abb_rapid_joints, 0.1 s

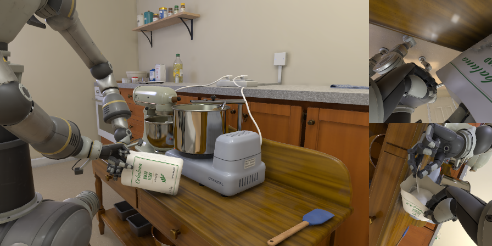R joints 36 1 -110 70 -53 -66 38, 382 147 111, 88 -21 -42, 24 97 1, 0, tips 13 33 104, 20 43 105, 5 44 105, -9 36 46, -18 35 43. L joints 24 51 -81 72 -22 34 -131, 315 185 65, 25 -97 -2, 18 3 98, 0, tips 13 -35 104, 21 -43 105, 5 -45 105, -9 -36 47, -18 -36 43. Torso joints 250. Camera 661 -622 408, -12 98 -18, 99 12 -1
T_ROB_R: MoveAbsJ [35.6,0.7,-109.9,69.7,-53.0,-66.3,38.3], vmax, fine, tool0;
T_ROB_R: g_MoveTo 0.0;
T_ROB_R: Set_thumb [12.9,33.0,103.8];
T_ROB_R: Set_index [19.9,43.2,105.1];
T_ROB_R: Set_middle [5.5,44.3,105.0];
T_ROB_R: Set_ring [-8.9,35.7,46.1];
T_ROB_R: Set_little [-18.1,34.7,42.5];
T_ROB_L: MoveAbsJ [24.0,51.0,-80.9,72.1,-22.2,33.5,-131.0], vmax, fine, tool0;
T_ROB_L: g_MoveTo 0.0;
T_ROB_L: Set_thumb [12.7,-35.1,104.1];
T_ROB_L: Set_index [20.9,-43.2,105.3];
T_ROB_L: Set_middle [5.3,-45.4,105.2];
T_ROB_L: Set_ring [-8.7,-35.8,47.0];
T_ROB_L: Set_little [-18.4,-35.6,42.6];
Set_torso [250.2];

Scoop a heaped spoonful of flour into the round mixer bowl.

T_ROB_R: MoveAbsJ [35.6,0.7,-109.7,69.8,-52.5,-66.2,38.1], vmax, fine, tool0;
T_ROB_R: Set_thumb [18.4,49.1,96.8];
T_ROB_R: Set_index [17.6,34.6,101.3];
T_ROB_R: Set_middle [4.7,36.7,101.6];
T_ROB_R: Set_ring [-9.0,35.8,46.9];
T_ROB_R: Set_little [-17.7,34.7,42.7];
T_ROB_L: MoveAbsJ [21.6,51.6,-79.3,73.3,-21.7,32.6,-133.4], vmax, fine, tool0;
T_ROB_L: Set_thumb [16.4,-56.1,94.1];
T_ROB_L: Set_index [16.0,-28.8,97.6];
T_ROB_L: Set_middle [4.7,-38.3,102.0];
T_ROB_L: Set_ring [-9.0,-35.2,46.8];
T_ROB_L: Set_little [-18.0,-35.1,43.0];
